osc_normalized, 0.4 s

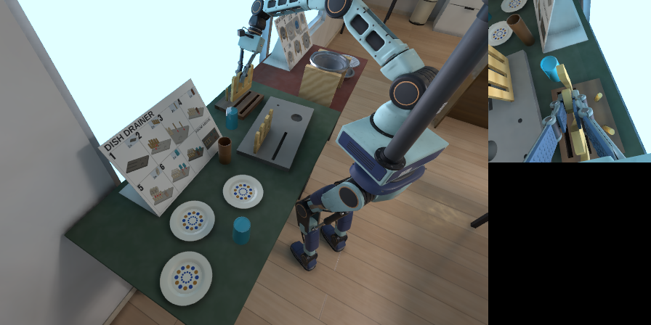R 597 299 167, -28 47 -83, 85 53 1, 11. Base. Camera -308 780 796, 55 -33 -77, -46 -89 4

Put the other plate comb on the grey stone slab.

[-0.433, -0.008, 0.379, -0.035, -0.018, 0.031, 1.00, 0.000, 0.000, 0.000]
